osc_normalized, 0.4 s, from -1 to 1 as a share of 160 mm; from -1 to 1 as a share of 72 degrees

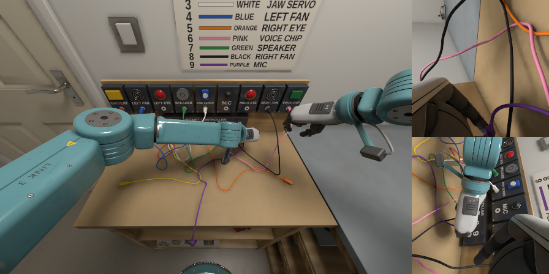R 490 -272 196, 35 -24 -90, 57 82 0, 11, tips 15 28 124, 16 65 125, 6 43 74. L 599 -151 64, 71 7 -70, -9 100 0, 0, tips 15 -36 123, 16 -57 124, 6 -36 70. Base. Head 0 46. Camera 177 0 493, 70 0 -72, 0 -100 0

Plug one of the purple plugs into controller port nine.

[0.000, 0.000, 0.000, 0.000, 0.000, 0.000, 0.78, 0.000, 0.000, 0.000, 0.000, 0.000, 0.000, 0.000, 0.000, 0.000, -0.013, 0.009, 0.031, 0.000, 0.000, 0.000, 1.00, 0.000, 0.000, 0.000, 0.000, 0.000, 0.000, 0.000, 0.000, 0.000, 0.000, 0.000, 0.000, 0.000, 0.000]
